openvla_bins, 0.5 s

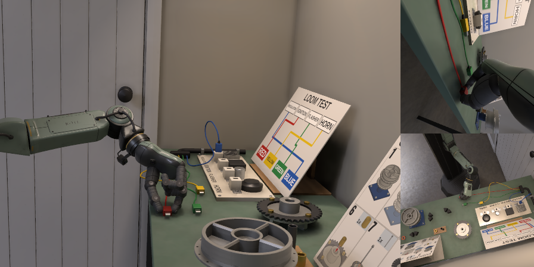R -80 176 1157, 6 84 -54, 99 2 15, 6, tips 19 38 149, 21 73 150, 8 53 88, -14 49 78. Base. Camera 431, 5 -98 -20

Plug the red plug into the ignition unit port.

131 100 131 137 129 128 0 129 134 125 129 122 126 128 128 124 128 128 125 128 128 128
